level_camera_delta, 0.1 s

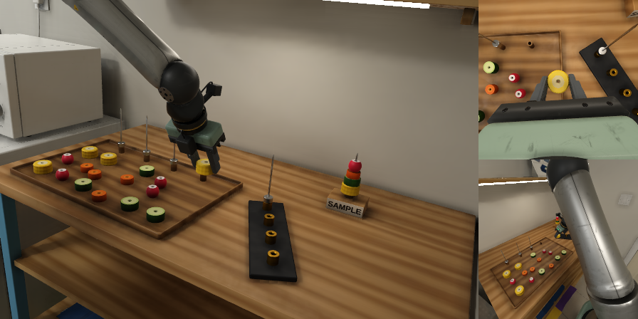R -46 339 838, 24 87 44, 88 0 -48, 41. Base. Camera 454, 3 36 93, 100 -8 0

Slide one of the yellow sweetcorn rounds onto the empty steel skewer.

R544471502500502500490 B500500500
